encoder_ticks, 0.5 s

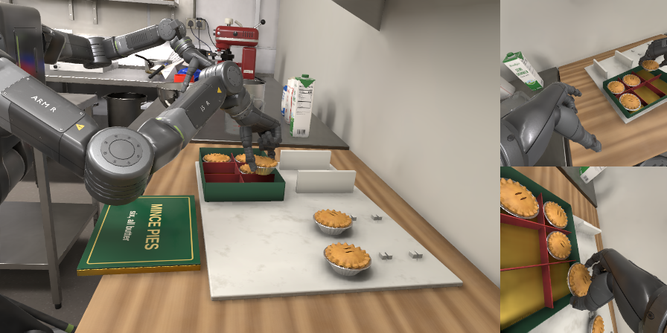R joints 58 25 -49 93 37 -78 0, 583 -108 93, 22 -26 -94, 75 66 0, 42, tips 16 7 124, 15 86 125, 6 44 68, -10 41 60, -21 40 55. L joints 66 69 -50 105 90 -65 32, 485 275 200, -7 -42 -91, -99 16 0, 72, tips 16 12 123, 16 -106 124, 6 -44 75, -10 -40 66, -22 -39 60. Torso joints 315. Base. Camera 333 -933 375, 24 91 -33, 97 -24 7
2710,2330,1489,3111,2465,1156,2053,42,16,7,124,15,86,125,6,44,68,-10,41,60,-21,40,55,2801,2831,1480,3246,3071,1313,2409,72,16,12,123,16,-106,124,6,-44,75,-10,-40,66,-22,-39,60,315,0,0,2048

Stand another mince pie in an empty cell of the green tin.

2683,2330,1479,3100,2445,1188,2053,27,15,11,124,15,81,125,6,44,68,-10,41,60,-21,40,55,2801,2831,1480,3246,3071,1313,2409,71,15,12,123,16,-106,124,6,-44,75,-10,-40,67,-21,-39,60,315,0,0,2048
